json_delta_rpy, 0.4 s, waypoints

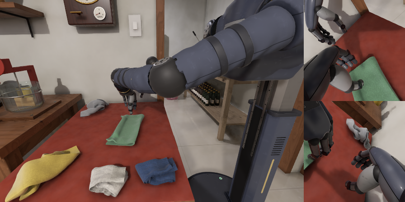R 502 -275 893, 0 0 -100, 100 -8 0, 44, tips 15 17 125, 21 76 126, 4 76 126, -13 77 122, -28 78 109. L 514 -136 861, 0 1 -100, 12 99 1, 44, tips 15 -17 124, 21 -76 125, 4 -77 126, -12 -77 122, -28 -79 110. Base. Camera 417 548 1161, -1 -94 -35, -100 2 -3

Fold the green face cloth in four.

{"right": {"position": {"x": -0.7, "y": -1.6, "z": 0.1}, "rotation": {"roll": 0.0, "pitch": 0.0, "yaw": -0.1}, "thumb": {"thumb_x": 0.1, "thumb_y": -0.4, "thumb_z": 0.0}, "index": {"index_x": 0.0, "index_y": 0.1, "index_z": 0.0}, "middle": {"middle_x": 0.0, "middle_y": 0.1, "middle_z": 0.0}, "ring": {"ring_x": 0.0, "ring_y": 0.2, "ring_z": 0.0}, "little": {"little_x": 0.1, "little_y": 0.2, "little_z": 0.0}}, "left": {"position": {"x": -3.8, "y": -15.6, "z": -16.4}, "rotation": {"roll": -0.1, "pitch": -0.2, "yaw": -0.2}, "thumb": {"thumb_x": -0.7, "thumb_y": 0.0, "thumb_z": 0.1}, "index": {"index_x": 0.0, "index_y": -0.1, "index_z": 0.0}, "middle": {"middle_x": 0.0, "middle_y": -0.1, "middle_z": 0.0}, "ring": {"ring_x": 0.0, "ring_y": -0.1, "ring_z": 0.0}, "little": {"little_x": 0.0, "little_y": -0.2, "little_z": 0.0}}}
